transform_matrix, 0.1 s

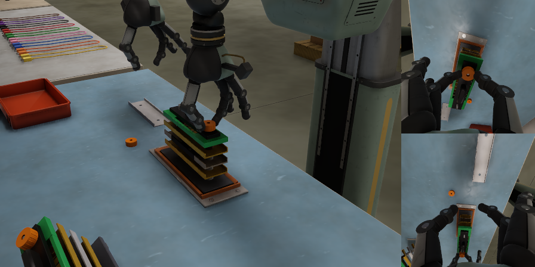R 426 -154 184, 1 1 -100, -99 -17 -1, 38, tips 0 -29 145, 23 96 135, 0 27 146, -23 103 129. L 428 128 142, 0 0 -100, 98 18 0, 19, tips 0 19 145, 23 -77 145, 0 -18 146, -23 -77 145. Base. Camera 813 776 488, -44 -78 -45, -87 50 -1
right matrix: 0.169 -0.986 0.006 0.426 -0.986 -0.168 0.011 -0.154 -0.010 -0.007 -1.000 0.184; gripper: 0.038; thumb: 0.000 -0.029 0.145; index: 0.023 0.096 0.135; middle: 0.000 0.027 0.146; ring: -0.023 0.103 0.129
left matrix: -0.177 0.984 0.002 0.428 0.984 0.177 0.001 0.128 0.001 0.002 -1.000 0.142; gripper: 0.019; thumb: 0.000 0.019 0.145; index: 0.023 -0.077 0.145; middle: 0.000 -0.018 0.146; ring: -0.023 -0.077 0.145
base: 0.000 0.000 0.000

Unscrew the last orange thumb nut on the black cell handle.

right matrix: 0.169 -0.986 0.006 0.426 -0.986 -0.168 0.010 -0.154 -0.009 -0.007 -1.000 0.183; gripper: 0.039; index: 0.023 0.100 0.131; middle: 0.000 0.028 0.146; ring: -0.023 0.102 0.130
left matrix: -0.628 0.778 0.004 0.427 0.778 0.628 0.001 0.128 -0.002 0.004 -1.000 0.142; gripper: 0.004; thumb: 0.000 0.003 0.138; index: 0.023 -0.078 0.145; middle: 0.000 0.004 0.136
